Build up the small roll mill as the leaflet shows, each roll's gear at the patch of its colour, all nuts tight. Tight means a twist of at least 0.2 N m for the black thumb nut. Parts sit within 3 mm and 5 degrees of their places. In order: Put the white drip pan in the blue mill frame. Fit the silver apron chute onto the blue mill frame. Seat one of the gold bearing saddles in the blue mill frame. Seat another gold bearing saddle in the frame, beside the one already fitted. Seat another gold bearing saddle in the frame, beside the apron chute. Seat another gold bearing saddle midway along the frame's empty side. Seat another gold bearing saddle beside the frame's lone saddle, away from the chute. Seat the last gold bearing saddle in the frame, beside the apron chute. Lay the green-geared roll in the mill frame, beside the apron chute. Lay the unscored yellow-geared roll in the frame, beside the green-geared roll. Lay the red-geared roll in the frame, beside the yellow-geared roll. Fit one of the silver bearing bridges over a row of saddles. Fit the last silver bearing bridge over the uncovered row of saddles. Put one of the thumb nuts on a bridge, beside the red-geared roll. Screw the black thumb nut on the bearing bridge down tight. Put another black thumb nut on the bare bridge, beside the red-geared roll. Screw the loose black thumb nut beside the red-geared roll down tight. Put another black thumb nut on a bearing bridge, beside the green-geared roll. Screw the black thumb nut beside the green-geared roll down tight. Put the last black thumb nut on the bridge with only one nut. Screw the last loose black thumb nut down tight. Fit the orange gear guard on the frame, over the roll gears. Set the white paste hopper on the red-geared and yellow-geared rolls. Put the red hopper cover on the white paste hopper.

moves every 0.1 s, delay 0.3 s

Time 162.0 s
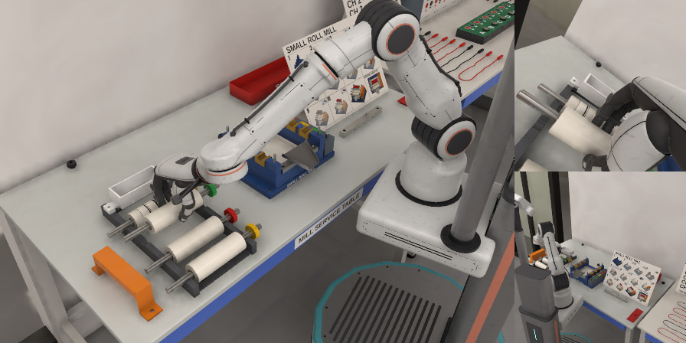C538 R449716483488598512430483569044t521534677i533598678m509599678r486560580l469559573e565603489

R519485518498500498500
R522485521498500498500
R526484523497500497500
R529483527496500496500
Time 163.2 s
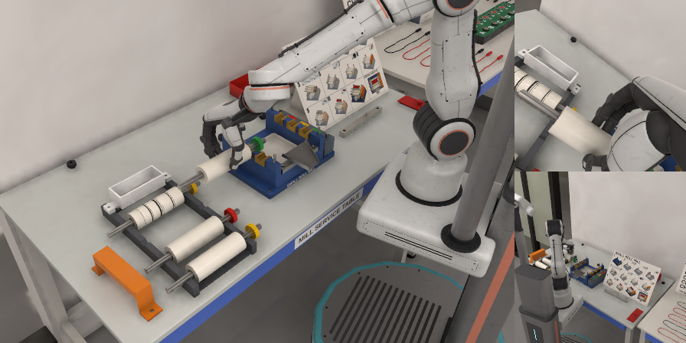C538 R483701515502600497429503570043t521534677i533599678m509599678r486560580l469559573e601588506

R536491535496500495500
R534493533496500495500
R531494530497500495500
R528495527498501495500
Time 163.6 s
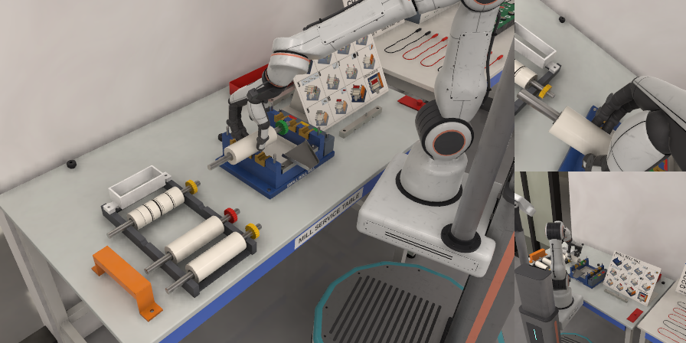C538 R500698530509599490429513569043t521534677i533599679m509599678r486560580l469559573e615587507

R524495524498501496500
R521497521498500497500
R518501517498500497500
R514505514499500497500
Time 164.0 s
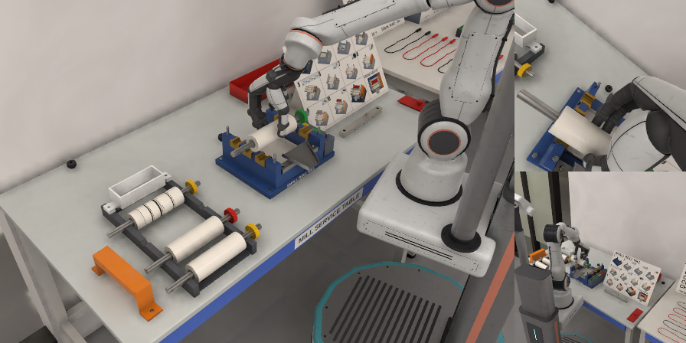C538 R512698542514598485431521569043t521535677i533599679m509599678r486560580l469559573e621588505

R510506510
R507506507500500499500
R505503504
hold
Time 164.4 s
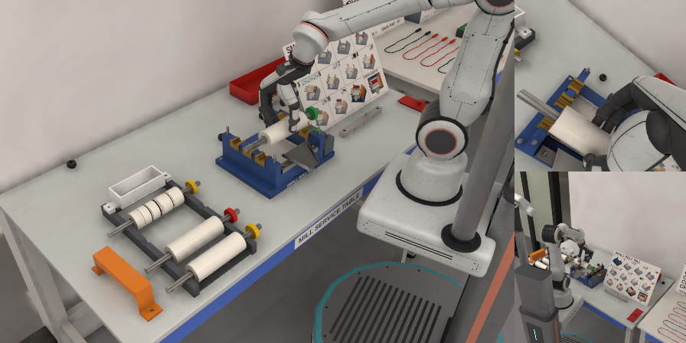C538 R519701548517597482431525568043t521535677i533599679m509599678r486560580l469559573e621588504

hold
hold
hold
R500503500500500499500
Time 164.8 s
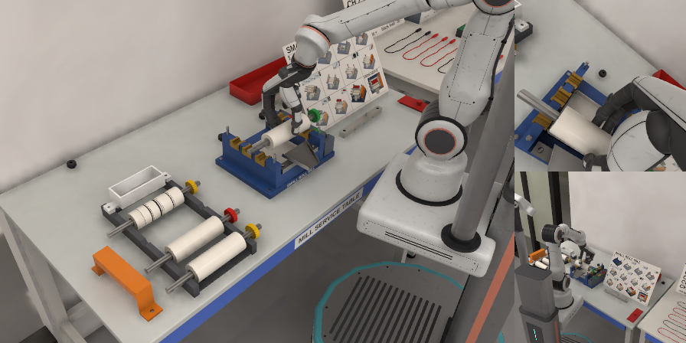C538 R520703549518597482431525568043t521535677i533599679m509599678r486560580l469559573e620588504

R500510500500499498500
R500513500
R500510500t501529492r500501499
R501507500500500500500
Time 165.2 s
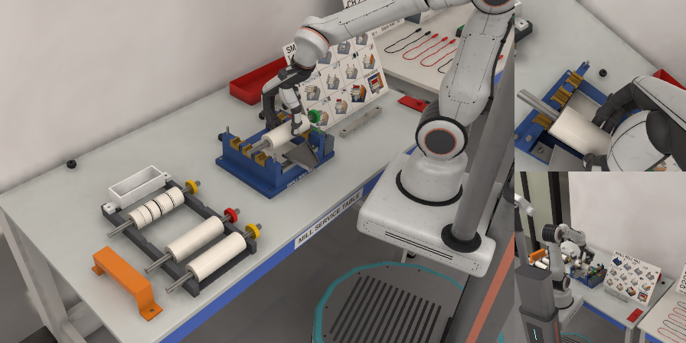C538 R520706549520596482431527568043t521535677i533599679m509599678r486560580l469559573e618588505

R501504500
R501500500
hold
hold
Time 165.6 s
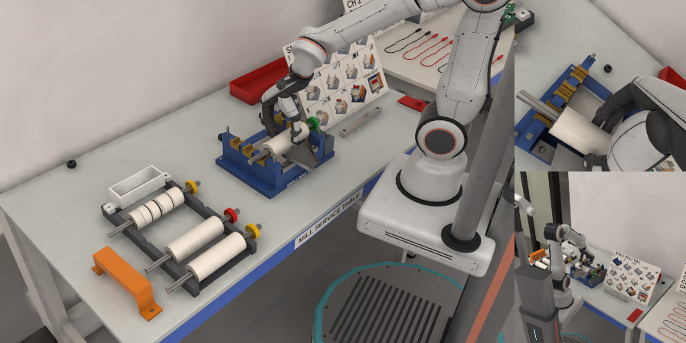C538 R520711549520596482431527567043t520535676i533599679m509600678r486561579l469559572e615587506

R500500500t502521495i499488497m500489496
Rt501507499i500496499m500496499
Rt500499500i500501500m500501500
Ri500502500m500502500
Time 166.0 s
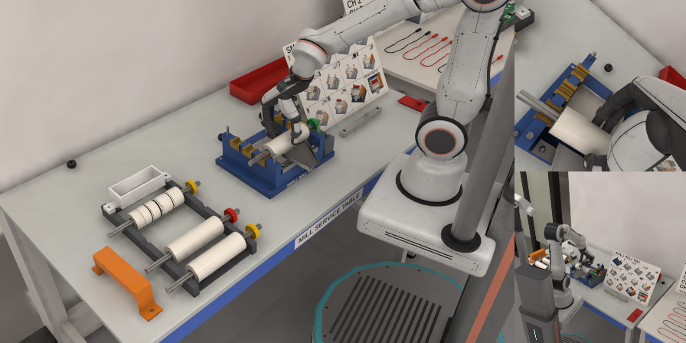C538 R520712549520596482431527568043t521535677i533599679m509599678r486561579l469559572e614587506

R501499500t500499500i500502500m500502500
Rt500499500i500502500m500503500
Rt500494500i500505500m500505500r500499502l500499502
Rt500493500i500505500r500496504l500500504
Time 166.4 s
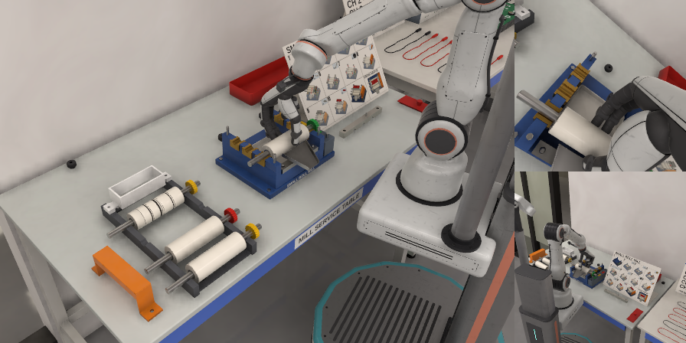C538 R520712549520596482431527567048t521533677i533601679m509601678r486561579l469559572e615587506

R501501499t500495500r500497509l501497507
Rr500499506l501499504
Rt501500500r500500504l501497507
Rr500500503l501499505
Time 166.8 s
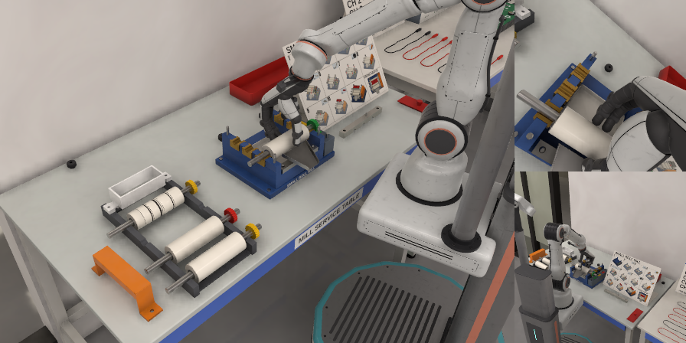C538 R520712548520596482431527567059t521526677i533607679m509606678r486557584l469558576e614587506

Rl501498504
Ri500499500r500500503l501500502
R500495501r500500503
R498486503r500500503l500500501
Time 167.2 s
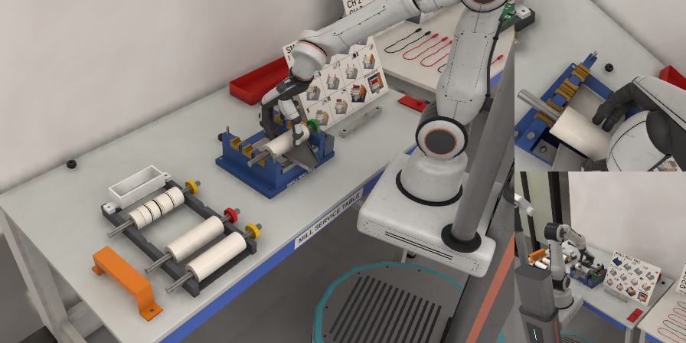C538 R520712548520596482431527567059t521526677i533607679m509606678r486557589l470556583e614587506

R497481504r500500503
R498483503
R498483501t500502499i500497499m500499499
R499479499t500508499i500495499m500496499r500500498l501500499
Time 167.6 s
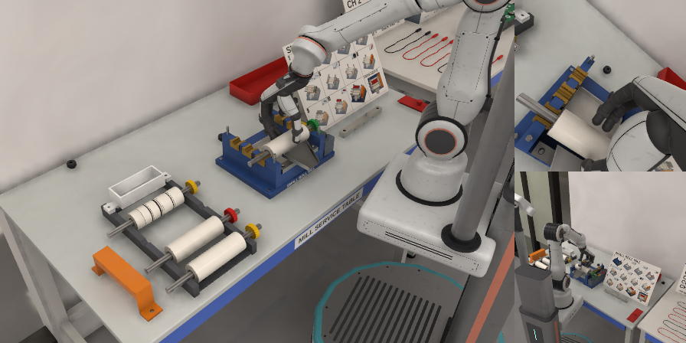C538 R519708549520596482431527567059t521526677i533606679m509606678r486557593l470555584e616587506

R498479494500500501500t500502500i500498500m500499500r499500500l501500500
R495482487501500502500t500507499i500496499m500496499r500500498l500501498
R490488476503500502500t500498500i500501500m500500501r500500501l500500501
R486495464504500504500t500498500r500500501
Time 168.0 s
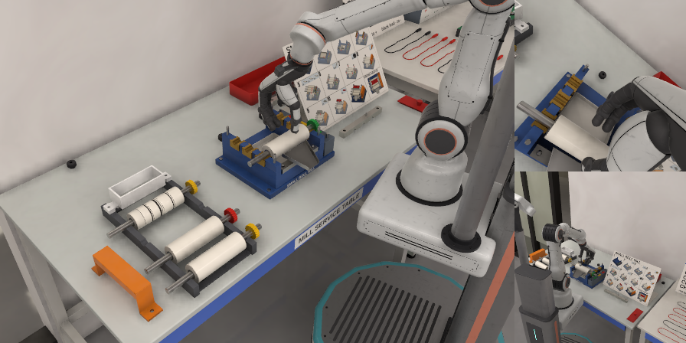C538 R518699548519597482431526568050t521531676i533602678m509604678r486557593l470555584e620588504

R483501455505500505500m500501501
R481503452505500506500
R480504451504500506500
R481506451504500506500
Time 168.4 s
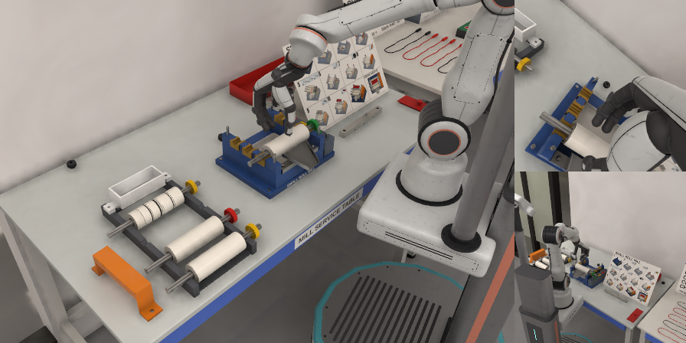C538 R512697534513598489430517569052t521530676i533603678m509604678r486557594l470555585e624588505

R481508451504500507500
R481510452504500506500
R481511452504500506500
R480511451504499506500
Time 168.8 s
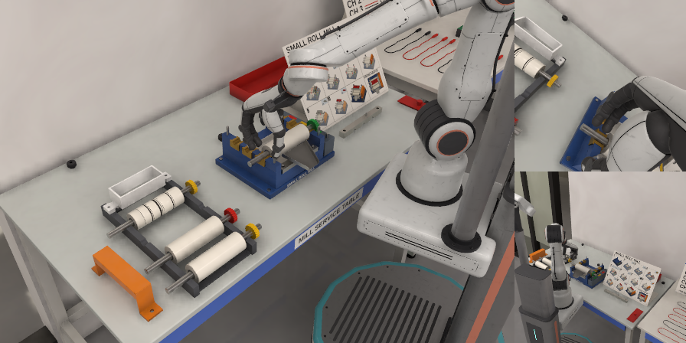C538 R502699513504600498429504571053t521529676i533603678m509604678r486557594l470555585e619588508

R481510452504499506500
R481510452504500506500
R481511452505500506500
R481511452505500506500
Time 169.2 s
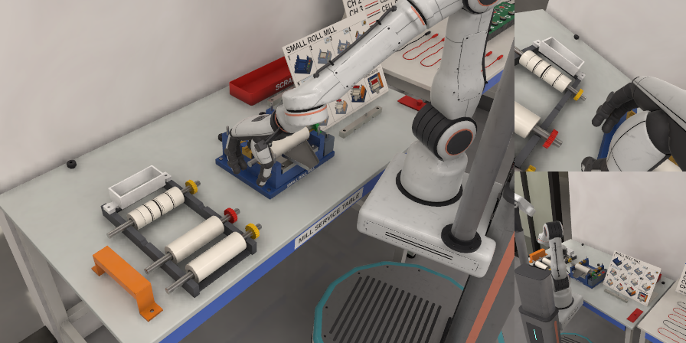C538 R493704492495600507429492570053t521529676i533603678m509604678r486557594l470555585e604588503

R481511452504500507500
R481510452504499507500
R483512457504499505500
R486514465504500504500
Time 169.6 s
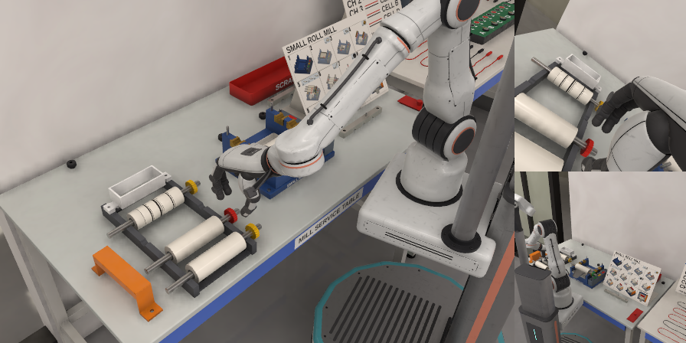C538 R484708471486598515431479570053t521529676i533603678m509604678r486557594l470555585e589592490

R490516476502500504500
R495517487
R498513496500499501500
R500505500
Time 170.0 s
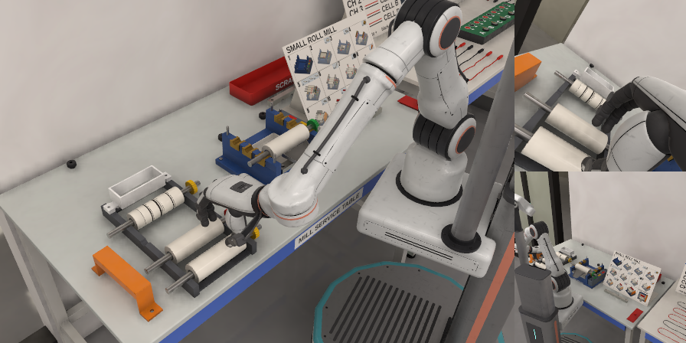C538 R477714455479595522433470568053t521529676i533603678m509604678r486557594l470555585e578600477

hold
hold
hold
hold
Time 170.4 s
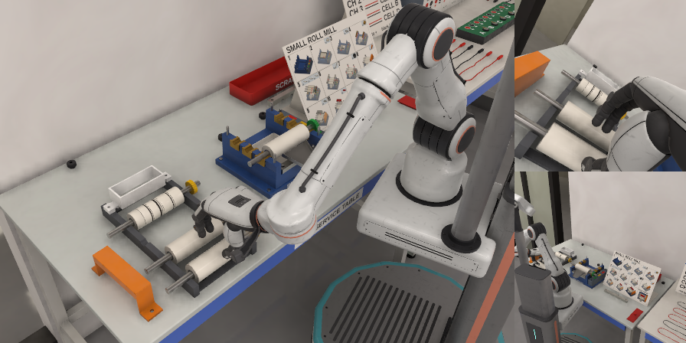C538 R476718454478595522433469567053t521529676i533603678m509604678r486557594l470555585e576602475

hold
R500499502
hold
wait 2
R501507500
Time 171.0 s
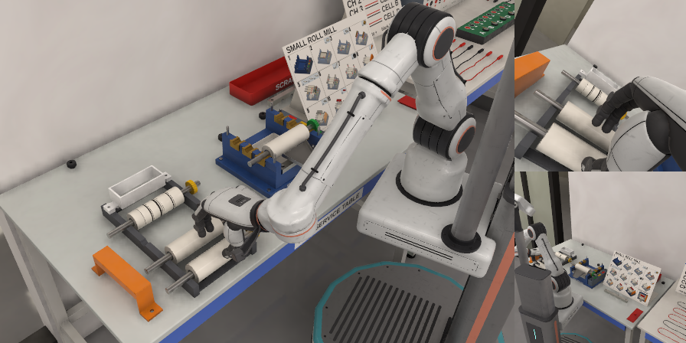C538 R476718454478595522433469567053t521529676i533603678m509604678r486557594l470555585e576602475

R502515499
R502523500
R501525501m500499499
R500521501t500504500i500499500m500497499r500500499l500500499
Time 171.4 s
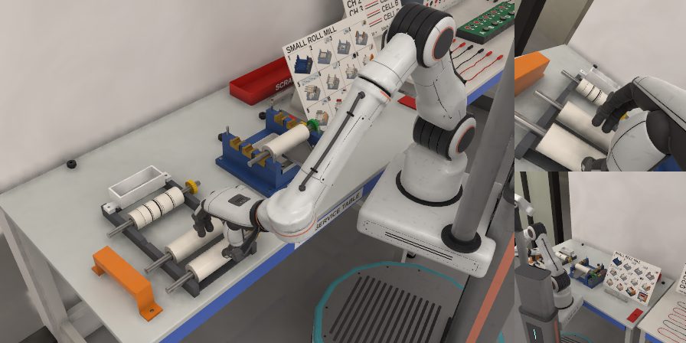C538 R476720454478595522433469567053t521529676i533603678m509604678r486557594l470555585e575603474

R501514501t500501500m500499500r500501500l501500500
R501507501t500504500m500499500r500500499l500500499
Rt500499500m500501500r500500501l501500500
hold
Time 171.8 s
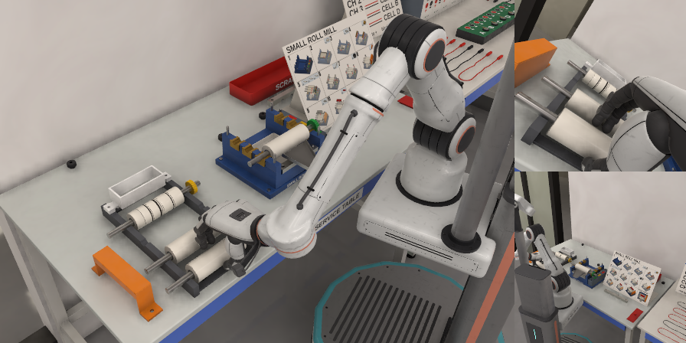C538 R476730454478595522433469567051t521530676i533603678m509602677r486557593l470555584e571607471

hold
R501499500
hold
hold
R501499500
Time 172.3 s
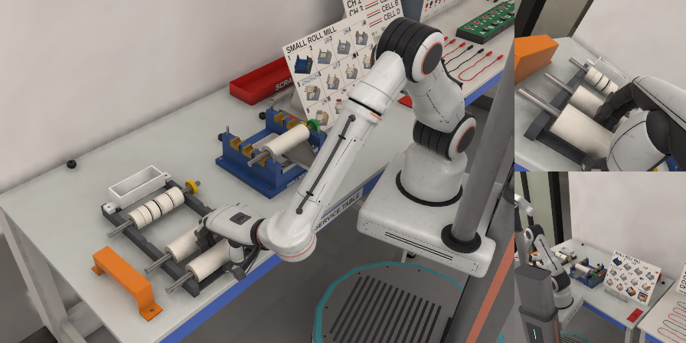C538 R477731454478595522433469567051t521530676i533602678m509603678r486557594l470555584e571607471

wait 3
Rt500504500i500496500m500496500
hold
Rt500504500i500501500m500501500
Rt500499500i500499500m500499500
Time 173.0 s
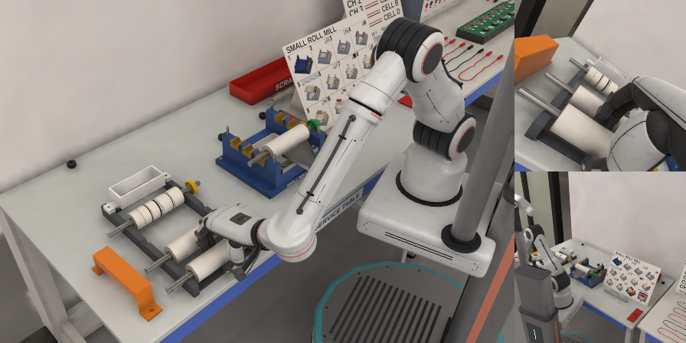C538 R477731454478595522433469567051t521530676i533602678m509603678r486557594l470555584e571607470

Rt501509499i500494499m500495499r500500498l500500499
Rt502520496i499488498m500488497r500500496l500500496
Rt502529492i498484496m500485495r500500496l501500496
Rr500500496l501501496
Rt502529492i498484496m499485495r500500496l501501496
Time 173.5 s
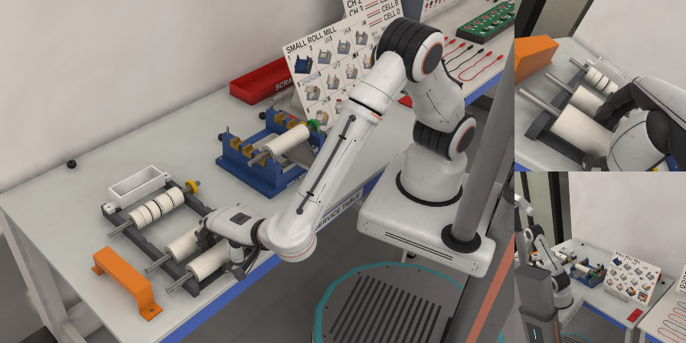C538 R477731454478595522433469567046t522534676i534601678m509601678r486557593l470555584e571607470

Rt502528492r500500496
R500497500r500501496l500501497
R500493500r500501496l500501497
R500488500
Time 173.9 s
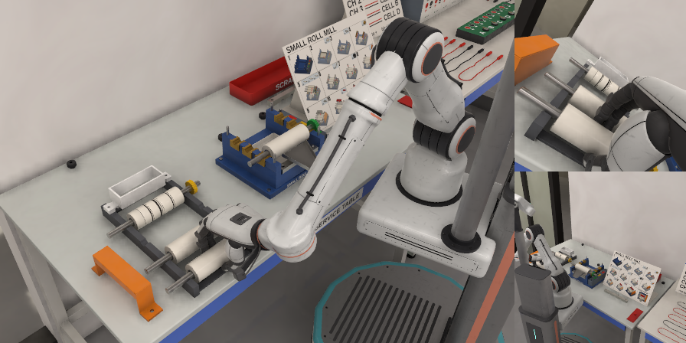C538 R477731454478595522433469567043t521535676i533600678m509600678r486557588l470556578e571607470

R500482500r499501496l500501497
R501475501
R502465503
R504463509498500498500t502530492i499486497m500487496r500502498l500501498
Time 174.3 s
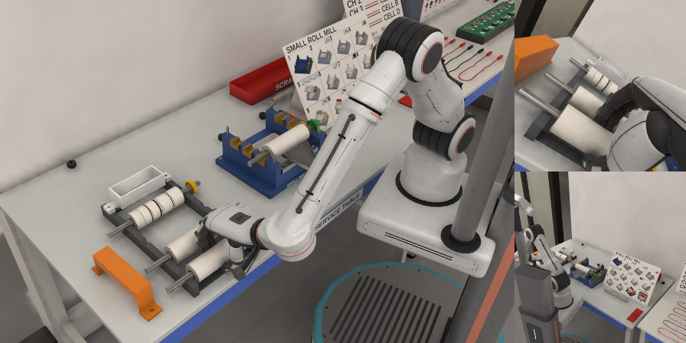C538 R476729454479595522433469567043t521534676i533598678m509599677r486558583l470557575e572606472

R506467518495499496500
R509473530493500493500
R511472540491500491500r499502499
R513471547489500489500
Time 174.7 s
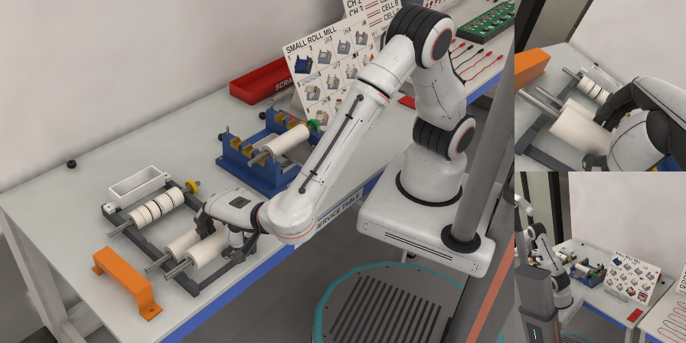C538 R478717457480596520432472568043t521534677i533598678m509598678r486559580l469559573e579599480

R514470550488500488500
R514471550488500488500
R514470551489501488500
R514473551489501488500
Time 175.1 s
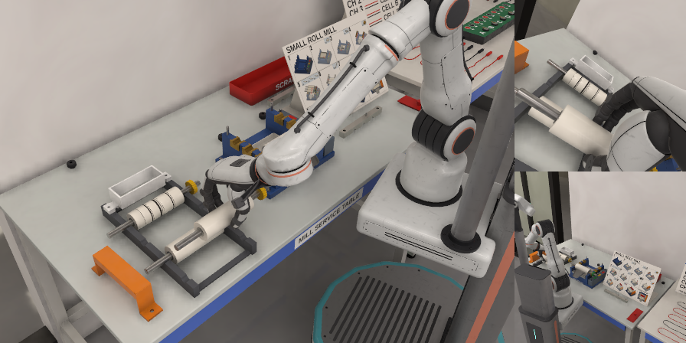C538 R483708474495600505429493570043t521534677i534598678m509599678r485561579l469559572e592591496

R514477552488500488500
R514482555488500487500
R515488556488500487500
R515491557488500487500
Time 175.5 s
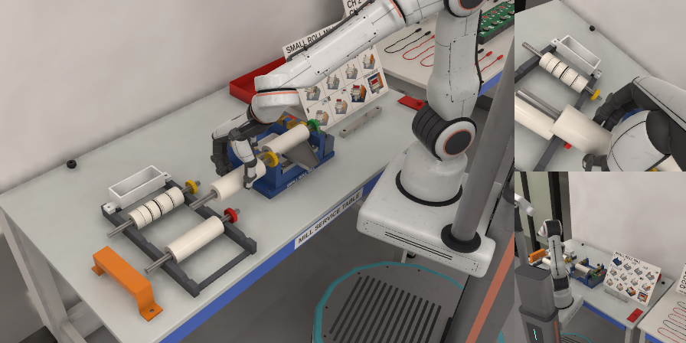C538 R490698495513598486431519569043t521534677i534599678m509599678r485561579l469559572e602588505

R516493556488500487500t503528492i498484496m499485494
R516493556488499486500
R516494556488499486500
R516496554488500486500
